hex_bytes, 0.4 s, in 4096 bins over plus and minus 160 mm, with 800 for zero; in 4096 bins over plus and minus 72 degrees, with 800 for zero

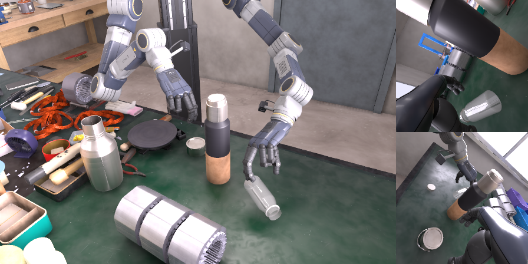R -72 490 863, 1 100 0, 60 -1 -80, 73, tips 15 3 124, 24 91 125, 6 91 125, -10 40 66, -22 39 59. L 143 562 650, 1 89 -45, 84 23 49, 74, tips 15 -2 124, 24 -91 125, 7 -91 126, -10 -40 66, -21 -39 60. Camera 646, -3 55 84, 100 5 0

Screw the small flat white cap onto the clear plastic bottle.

6C175978C8017F77EB3D280080080080080080080080080080080080080080080084278A7E37736F29A63B0800800800800800800800800800800800800800800800
